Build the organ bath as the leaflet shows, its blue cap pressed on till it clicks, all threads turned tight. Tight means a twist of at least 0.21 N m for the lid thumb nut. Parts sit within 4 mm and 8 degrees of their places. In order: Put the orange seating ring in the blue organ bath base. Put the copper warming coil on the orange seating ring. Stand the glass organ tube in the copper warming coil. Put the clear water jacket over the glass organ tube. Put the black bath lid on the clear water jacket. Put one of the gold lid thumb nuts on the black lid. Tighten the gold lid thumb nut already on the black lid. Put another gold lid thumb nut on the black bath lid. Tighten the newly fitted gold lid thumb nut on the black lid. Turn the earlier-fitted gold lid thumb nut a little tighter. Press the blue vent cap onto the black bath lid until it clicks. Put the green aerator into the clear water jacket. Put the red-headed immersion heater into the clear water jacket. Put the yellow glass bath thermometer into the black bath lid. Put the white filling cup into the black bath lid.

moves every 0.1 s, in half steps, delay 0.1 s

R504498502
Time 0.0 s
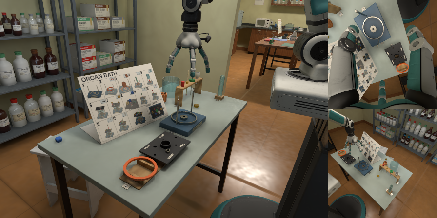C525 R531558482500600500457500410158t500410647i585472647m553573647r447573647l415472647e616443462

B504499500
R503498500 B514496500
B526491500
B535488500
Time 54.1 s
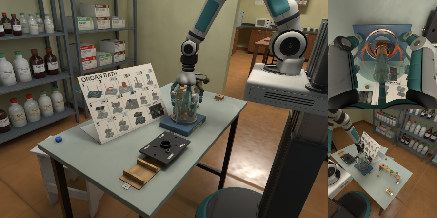C525 R535603501500600500400500497131t500426647i570477647m543560647r457559647l430477646e584451486

R503454500
R503444500
R501432502
R500424500t500502500m499499500r501499500l502501500
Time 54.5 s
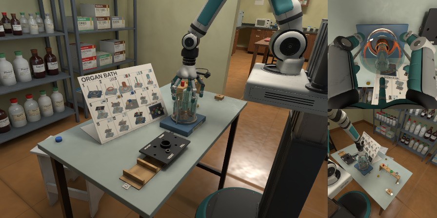C525 R535590501500600500400500497131t500426647i570477647m543560647r457559647l430477646e593446483

R493420490500498500500t500506500i496501500m497496500r503496500l505502500
R488426479500494500500t500509500i493503500m495493500r505494500l508503500
R473444463500490500500t500510500i490504500m494491500r506492500l510504500
R463466448500488500500t500508500i490504500m494490500r507491500l511504500
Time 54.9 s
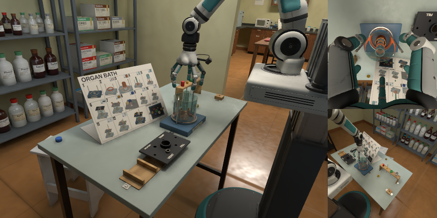C525 R533577498500600501400500494119t500433647i565479647m540555647r460555647l436479646e603442478

R455490441500488500500i490503500m493490500r507491500l512504500
R456508438499488498500t500504500i489503500m493490500r507491500l512504500
R458516437497486500500t500505500i489503500m493490500r507490500l512504500
R461518435498486501500t500506500i489504500m493491500r507490500l511503500
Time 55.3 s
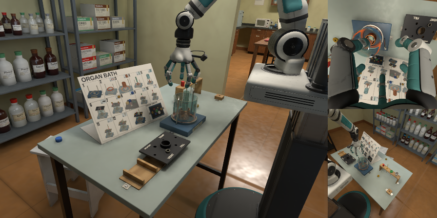C525 R523575485501600501401501485097t500440647i553483647m532544647r468545647l449484646e596444475

R467520433498488501500t500508500i489504500m493490500r507490500l511503500
R472522429498488501500t500509500i489504500m493490500r507490500l511503500
R478522427498486501500t500510500i490503500m497496500r503496500l505502500
R482520427498486501500t500511500i494502500m497496500r503496500l505502500
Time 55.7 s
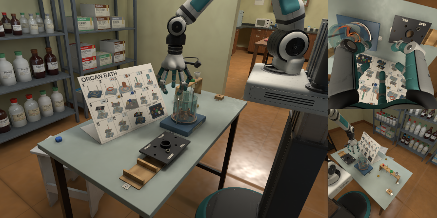C525 R516580470500600501403501475073t500449647i541487647m524533647r476534647l461487647e588447471

R488520425498486501500t500511500i496501500r502497500
R493522424498488501500t500503499i495501499m497496499r503495499l505501499
R497528426498488501500t500507497i488504496m492489496r508489496l512504496
R496536432498486501500t500503500i499500500m499499500r500499500l500500501
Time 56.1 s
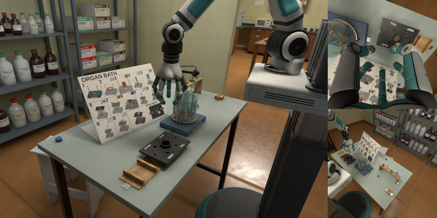C525 R513585453500600500406500466060t500459647i535489647m522530646r478530646l466489646e583451464

R498550442498486501500t500506499i495502498m497496499r503496499l504502499
R501560453500488500500t500498501i506498502m503505502r497505502l494498502
R502568464500488500500t500499501i503499501m502503501r498503501l497499501
R501572474498488501500t500499501i505498501m503504501l496498501
